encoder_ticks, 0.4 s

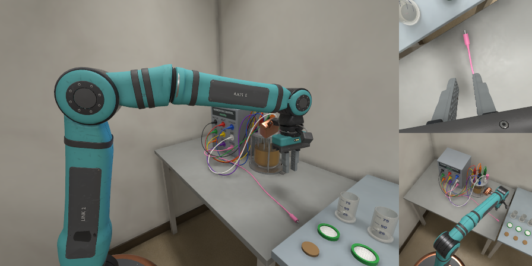R joints -1 9 93 -4 77 -90, 748 5 924, 2 -6 -100, -100 -5 -2, 22. Base. Camera 345 -469 1251, 19 93 -31, 97 -22 -7
2031,2147,3111,2008,2920,1020,22,0,0,2048

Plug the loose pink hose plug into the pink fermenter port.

1976,2160,3204,1779,2849,1150,22,0,0,2048
